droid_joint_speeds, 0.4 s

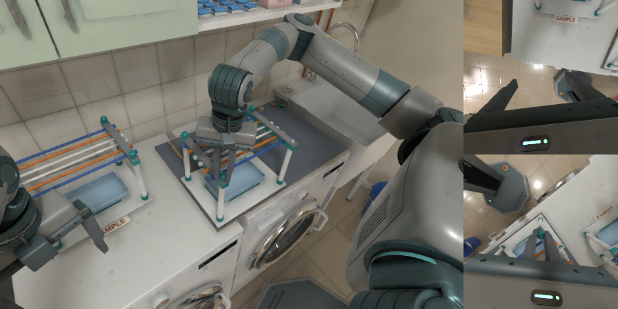R joints 104 10 -89 109 -77 89 -18, 471 62 236, 1 1 -100, 89 46 1, 18. L joints 116 67 -103 107 -77 98 -140, 532 435 265, 0 0 -100, 0 -100 0, 128. Torso joints 727. Base. Camera 232 421 736, 37 -61 -70, -81 -58 7

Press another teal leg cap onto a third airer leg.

[0.00, 0.00, 0.00, -0.01, 0.00, 0.00, 0.00, 0.75, 0.00, 0.00, 0.00, 0.00, 0.00, 0.00, 0.00, 0.00, 0.000, 0.000, 0.000, 0.000]
